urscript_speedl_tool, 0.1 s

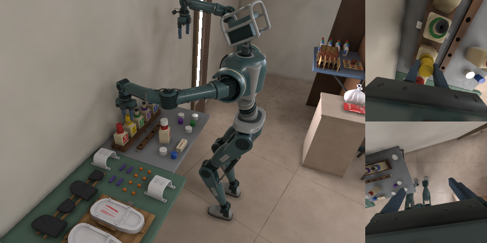R 13 522 1763, 0 100 0, 42 0 91, 110. L -309 835 1210, 0 100 1, 95 0 -32, 33. Base. Camera 985, 1 58 81, 100 -1 0

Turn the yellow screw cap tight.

speedl(in_tool([0.000, 0.000, 0.000, 0.00, 0.00, 0.00]), a=5) # right
rq_move(0) # right
speedl(in_tool([0.002, 0.004, 0.001, -0.02, -0.01, 2.12]), a=5) # left
rq_move(255) # left
set_base([0.000, 0.000, 0.00])
